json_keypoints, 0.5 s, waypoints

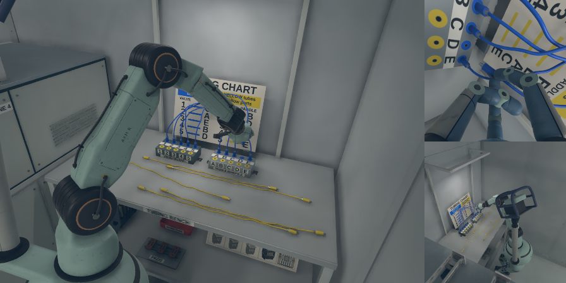R 588 -281 147, 73 -9 -68, 67 -10 74, 13, tips 0 28 101, 8 2 144, -7 3 144. Base. Camera -447 -423 712, 84 22 -49, 28 -96 4
{"arm": {"points": [500.2, -271.1, 227.7, 577.1, -279.6, 134.4, 599.2, -283.0, 158.9], "thumb": [0.0, 28.4, 100.7], "index": [7.8, 2.2, 144.3], "middle": [-6.7, 2.6, 144.2]}, "base": [0.0, 0.0, 0.000]}

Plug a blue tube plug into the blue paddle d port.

{"arm": {"points": [500.1, -272.1, 170.1, 586.5, -281.0, 85.1, 608.4, -284.8, 116.5], "thumb": [0.0, 28.3, 100.8], "index": [-11.0, 0.9, 133.5], "middle": [12.0, 0.6, 132.9]}, "base": [-0.1, 0.1, 0.000]}
